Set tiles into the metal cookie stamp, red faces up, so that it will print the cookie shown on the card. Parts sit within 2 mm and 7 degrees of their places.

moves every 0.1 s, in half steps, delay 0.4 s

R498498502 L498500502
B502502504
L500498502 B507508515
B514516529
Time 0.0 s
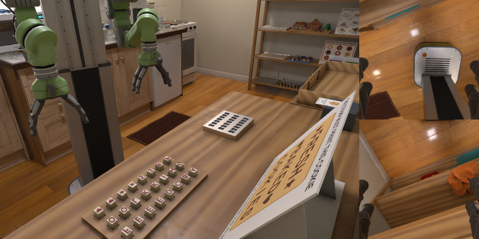C527 R404592425500600500585500552126t518426647i518574647m482574647r482426647e366548490 L467592506500600500415500448126t518574647i518426647m482426647r482574647e433553571

B521524542
B526531554
B529536563
R506500502 B532540570
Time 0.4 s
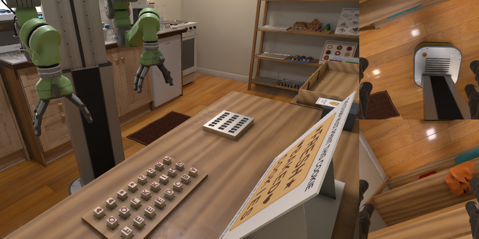C527 R410591426501600500584499555126t518426647i518574647m482574647r482426647e369548489 L470591508501600500416501446126t518574647i518426647m482426647r482574647e435553572

B533542573
B534542573
B532540570
B529536564
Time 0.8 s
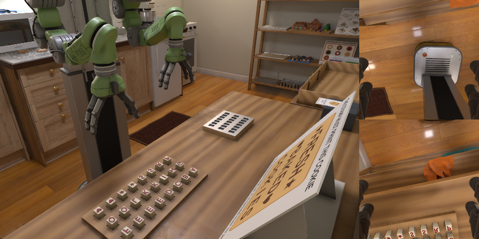C527 R451592430500600500573500568126t518426647i518574647m482574647r482426647e396547486 L497592522500600500427500432126t518574647i518426647m482426647r482574647e448553577

B525531555
B521525544
B515517531
B508509517
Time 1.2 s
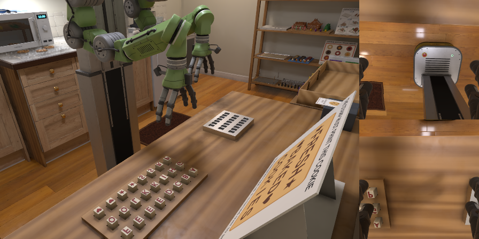C527 R500592445500600500557500582126t518426647i518574647m482574647r482426647e434547488 L525592545500600500443500418126t518574647i518426647m482426647r482574647e465553589

hold
hold
hold
hold
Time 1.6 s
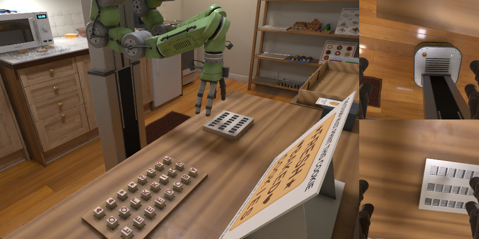C527 R525592459499600500547501588126t518426647i518574647m482574647r482426647e457547494 L538592561499600500453499412126t518574647i518426647m482426647r482574647e474553598

L504502502
hold
hold
hold
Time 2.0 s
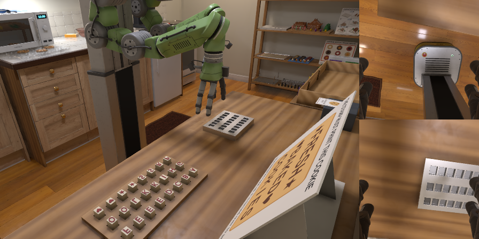C527 R524591459500600500546500589126t518426647i518574647m482574647r482426647e459547494 L536591561500600500454500411126t518574647i518426647m482426647r482574647e474553599

hold
hold
R488498486500494502500t500505500i500495500m500495500r500505500
R480498474498486504500t500511500i500489500m500489500r500511500e502498492
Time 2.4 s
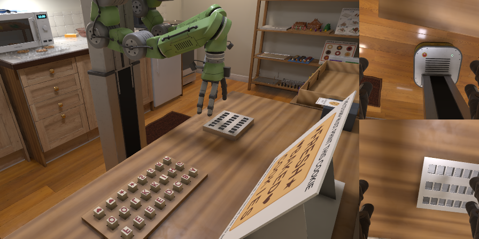C527 R525592459500600500546500589126t518426647i518574647m482574647r482426647e459547494 L538592561500600500454500411126t518574647i518426647m482426647r482574647e475553599

R474498466498482506500t500512500i500489500m500489500r500511500e500500490
R470498460498482508500t500510499i500489499m500489499r500511499e502498488
R466498456498480508500t500507500i500489500m500489500r500511500e502496486
R464500452498476508500t500505500i500489500m500489500r500511500e500494486
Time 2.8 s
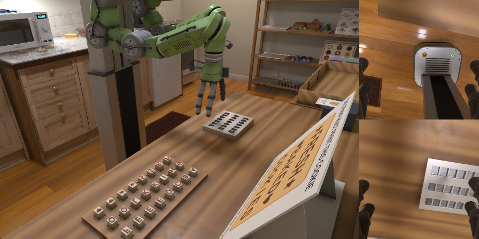C527 R523591457499600500544501590126t518429647i518571647m482571647r482429647e459547494 L537592561500600500454500411126t518574647i518426647m482426647r482574647e474553599

R462498448496474510500t500505500i500488500m500488500r500512500e500494484
R460498446496474512500t500506500i500489500m500489500r500511500e500496484
R458498442496472512500t500507500i500489500m500489500r500511500e500496482
R456498438496472510500t500508500i500488500m500488500r500512500e500498480
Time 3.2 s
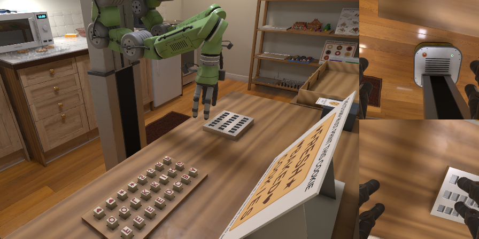C527 R517591448494600498529503596098t518442647i518556647m482556647r482444647e459547491 L537592561500600500454500411126t518574647i518426647m482426647r482574647e475553599

R454498436496470512500t500509500i500488500m500488500r500512500
R452496436496468512500t500509500i500488500m500488500r500512500
R452496434496468512500t500509500i500488500m500488500r500512500
R452498434496468512500t500510500i500488500m500488500r500512500
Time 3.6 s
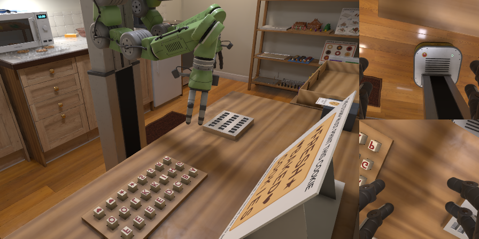C527 R508591435486599494508507599077t518449647i518543647m482543647r482457647e459546488 L537592561500600500454500411126t518574647i518426647m482426647r482574647e474553599

R452496432496468512500t500512500i500493500m500493500r500507500
R454496434494468512500t500512500i500494500m500494500r500506500
R454498434494466512500t500512500i500496500m500496500r500504500
R454498436496468512500t500502499i500495499m500495499r500505499
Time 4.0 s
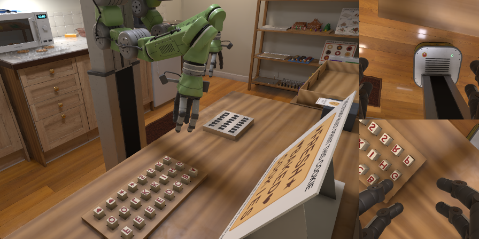C527 R497591420480597489484508598052t518461647i518529647m482529647r482471647e458544483 L537592561500600500454500411126t518574647i518426647m482426647r482574647e474553599

R456496438496470512500t500505498i500490497m500490497r500510497
R458498440494470512500t500504500i500499500m500499500r500501500
R460498444494470510500t500505500i500496499m500496499r500504499
R462498446496472510500t500499501i500505501m500505501r500495501
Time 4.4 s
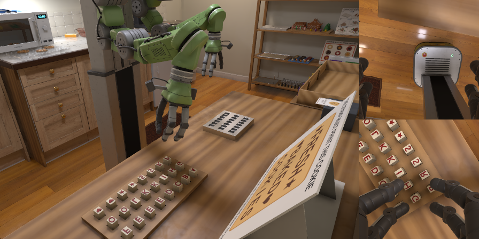C527 R487591405475595481459508591030t518475647i518521647m482521647r482479647e457543479 L537592561500600500454500411126t518574647i518426647m482426647r482574647e474553599

R464496450496474510500t500500501i500502500m500502500r500499500
R468498454496476508500t500501500i500504501m500504501r500496501
R470498458496478508500t500502500
R472498462496480508500
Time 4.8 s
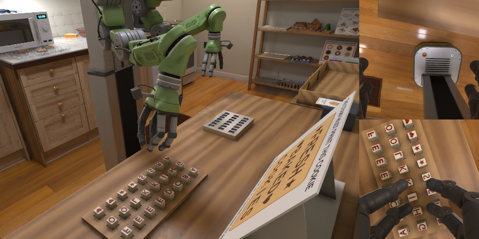C527 R477590392472592473440505580022t518479646i518517646m482517646r482483646e455544474 L537592561500600500454500411126t518574647i518426647m482426647r482574647e474553599

R476498468496482506500
R480498472498484504500
R488496484
R494496496498498502500
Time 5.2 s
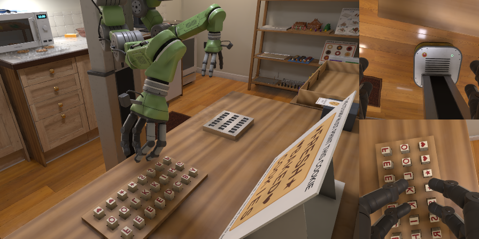C527 R470590381471590467426501568025t518479646i518520646m482520646r482480646e454544471 L537592561500600500454500411126t518574647i518426647m482426647r482574647e474553599

hold
hold
R500498504
hold
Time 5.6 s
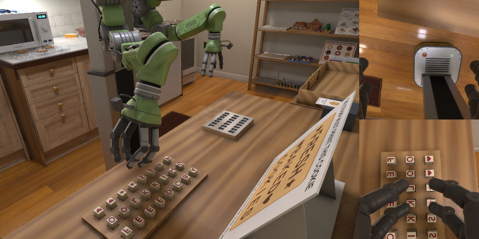C527 R467590376472589463421500561025t518480646i518520646m482520646r482480646e453544468 L537592560500600500454500411126t518574647i518426647m482426647r482574647e474553599

R500498504
R500496506
hold
hold
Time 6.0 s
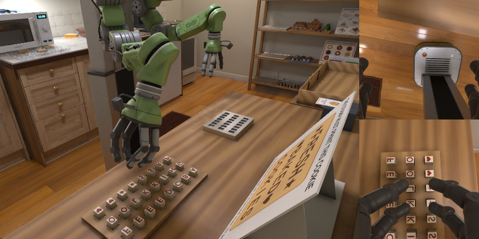C527 R467590376471588463421500561025t518480646i518520646m482520646r482480646e453544469 L537592561500600500454500411126t518574647i518426647m482426647r482574647e474553599

R498498502
hold
R496508504
R494524506
R492540510
R488550514
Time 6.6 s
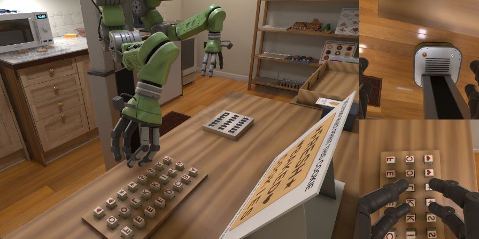C527 R467590376471588463421500561025t518480646i518520646m482520646r482480646e453544469 L537592561500600500454500411126t518574647i518426647m482426647r482574647e474553599

R484554516
R482548516498498498500
R484540516
R488528514
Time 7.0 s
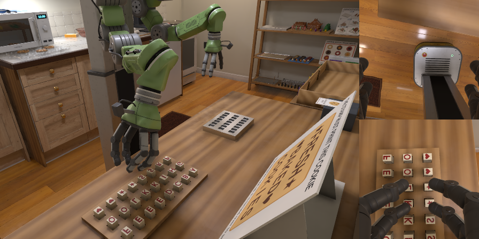C527 R466595377471588463421500561025t518480646i518520646m482520646r482480646e452547470 L537592561500600500454500411126t518574647i518426647m482426647r482574647e474553599

R492516508
R496504504
hold
hold
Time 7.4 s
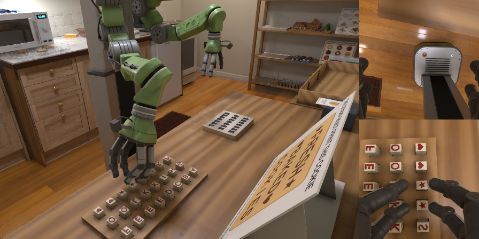C527 R463606380472588462420501560025t518480646i518520646m482520646r482480646e449552475 L537592561500600500454500411126t518574647i518426647m482426647r482574647e474553599

hold
hold
R498498502
hold
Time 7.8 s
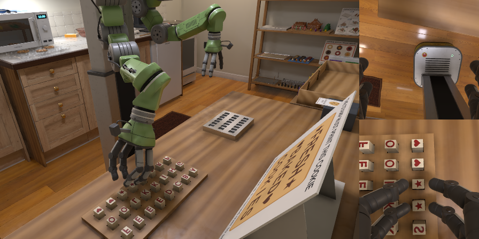C527 R462608381472588462420501560025t518480646i518520646m482520646r482480646e449553476 L537592560500600500454500411126t518574647i518426647m482426647r482574647e475553599

R498498500
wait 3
R500508504
R502516504e502500498
R502520502e502500498
R500518502500500500500t500502500i500497500m500497500r500503500
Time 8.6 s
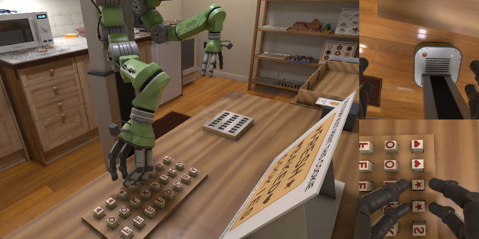C527 R462608381472588462420501560025t518480646i518520646m482520646r482480646e449553475 L537592561500600500454500411126t518574647i518426647m482426647r482574647e475553599

R500514504t500505500i500495500m500495500r500505500
R500506502
Rt500505500i500495500m500495500r500505500
Rt500505500i500495500m500500499r500501500
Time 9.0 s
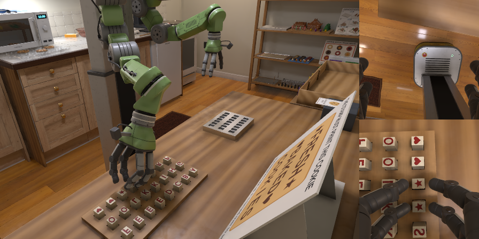C527 R462611381472588462420500560025t518480646i518520646m482520646r482480646e449553475 L537592561500600500454500411126t518574647i518426647m482426647r482574647e474553599

Rt500505500i500495500m500501500r500500499
Rt500505500i500495500r500500499
Rt500505500i500495500
Rt500505500i500495500
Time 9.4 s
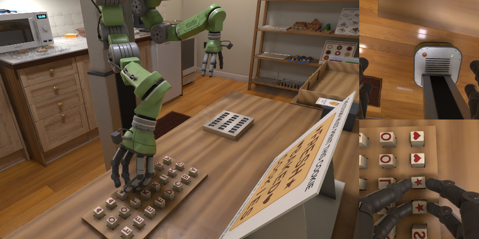C527 R462614381472588462420500560015t518485646i518516647m482517647r482483647e449554475 L537592561500600500454500411126t518574647i518426647m482426647r482574647e474553599

Rt500505500i500495500r500499500
Rt500501500i500498499m500497499r500501500
Rt500504498i500492497m500491498r500508498
Rt500504498
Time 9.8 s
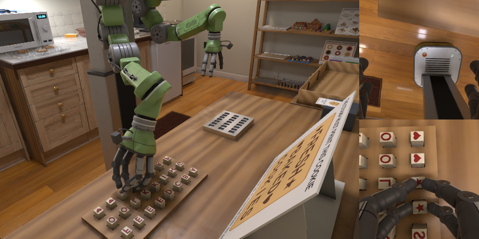C527 R462614381472588462420500560003t518491646i518510647m482518647r482483646e449554475 L537592561500600500454500411126t518574647i518426647m482426647r482574647e474553599

R498494502t500503499i500495498m500494499r500506499
R498490502t500503499m500494498
R500482502
R500476502
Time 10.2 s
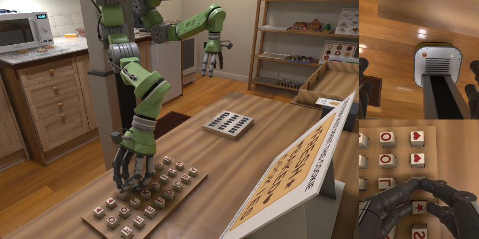C527 R462614381472588462420500560000t518494647i518507647m482517646r482483646e449554475 L537592561500600500454500411126t518574647i518426647m482426647r482574647e474553599

R498474502r500506498
R498476502
hold
Rt500502498i500496498
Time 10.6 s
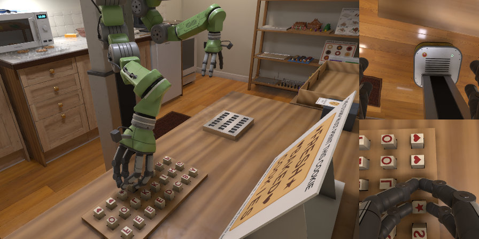C527 R462612381472588462420500560000t518494647i518506646m482516647r482484647e449553475 L537592561500600500454500411126t518574647i518426647m482426647r482574647e474553599

R500498502
hold
hold
Rt500503499
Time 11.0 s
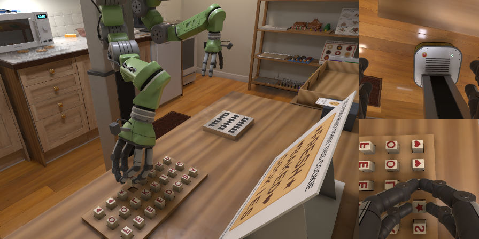C527 R462607381472588462420500560000t518494647i518507646m482516647r482484647e449552475 L537592561500600500454500411126t518574647i518426647m482426647r482574647e474553599

R500492504
R504484508
R514478518
R530480534
R546482550
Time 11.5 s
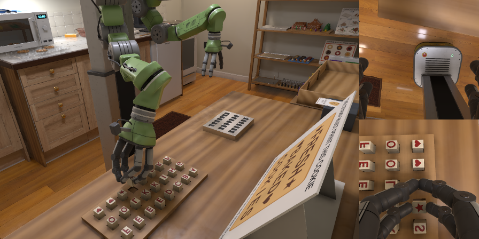C527 R462608381472588462420500560000t518493646i518506646m482516647r482484647e449552475 L537592561500600500454500411126t518574647i518426647m482426647r482574647e474553599

R562490566
R572494574
R574496578
R572500578t500502499
